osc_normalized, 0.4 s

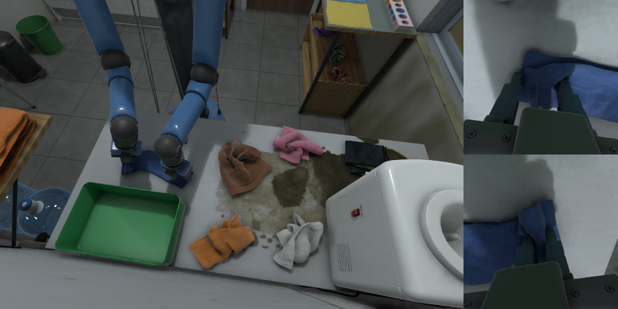R 525 -66 781, 9 -31 -95, 26 -91 32, 17. L 549 150 766, 0 0 -100, -31 -95 0, 50. Base. Camera 824 367 1540, -45 -5 -89, -14 99 2

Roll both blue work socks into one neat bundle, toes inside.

[-0.035, 0.133, -0.017, 0.263, 0.076, -0.001, -0.02, 0.000, 0.000, 0.000, 0.000, 0.000, 0.000, -0.06, 0.000, 0.000, 0.000]
